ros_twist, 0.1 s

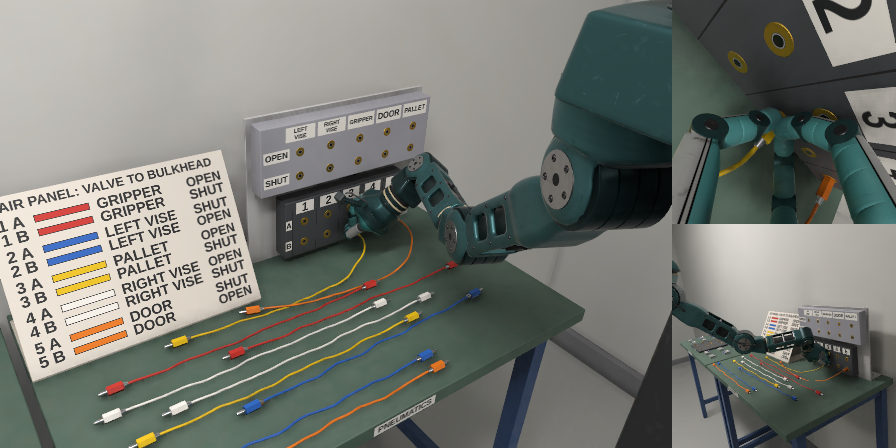R 715 -118 61, 76 2 -65, 35 -86 38, 0, tips 0 -12 150, -1 -1 145, -11 6 151. Base. Camera -265 531 739, 74 -45 -50, -50 -86 5

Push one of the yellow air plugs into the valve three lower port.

twist: {linear: {x: 0.015, y: -0.004, z: -0.008}, angular: {x: 0.00, y: 0.00, z: 0.00}}
gripper: {position: 0.017}
thumb: {thumb_x: 0.000, thumb_y: 0.000, thumb_z: 0.000}
index: {index_x: 0.000, index_y: 0.000, index_z: 0.000}
middle: {middle_x: 0.000, middle_y: 0.000, middle_z: 0.000}
cmd_vel: {linear: {x: 0.000, y: 0.000}, angular: {z: 0.00}}
